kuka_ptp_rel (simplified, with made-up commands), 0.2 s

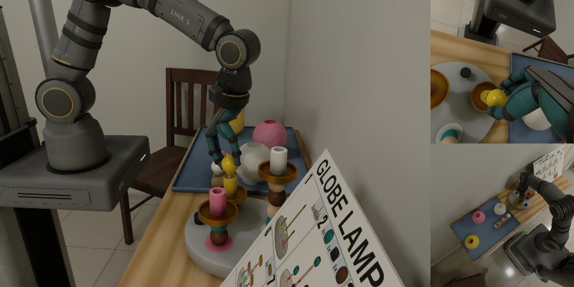R joints -10 21 -26 102 14 70 -162, 434 -87 138, 34 -28 -90, -69 58 -44, 26, tips 13 19 105, 18 59 105, 3 57 105. Torso joints 505. Base. Camera 479 -659 410, -12 92 -38, 99 12 -3

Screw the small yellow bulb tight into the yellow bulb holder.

PTP_REL {A1 -0.45, A2 0.48, A3 -1.21, A4 -0.36, A5 2.83, A6 -0.83, A7 10.92}
GRIP(10.8)
SET_thumb({thumb_x 0.0, thumb_y 1.4, thumb_z -0.1})
SET_index({index_x 0.7, index_y -1.2, index_z -0.2})
